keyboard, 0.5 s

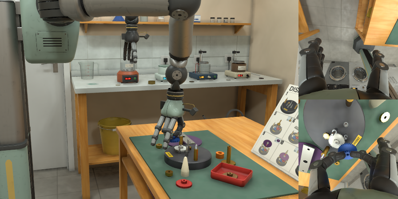R 87 385 1073, -4 100 -4, -61 -6 -79, 9, tips 0 -15 128, 23 78 145, 0 11 130, -23 85 142. L -91 154 1670, 0 100 0, 28 0 -96, 126, tips 0 76 145, 23 -74 147, 0 -74 147, -23 -74 147. Base. Camera 1320, 0 22 98, 100 -1 0

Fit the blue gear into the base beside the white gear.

R> d22 f4 s16 q6 x9 ring 0 -3 1
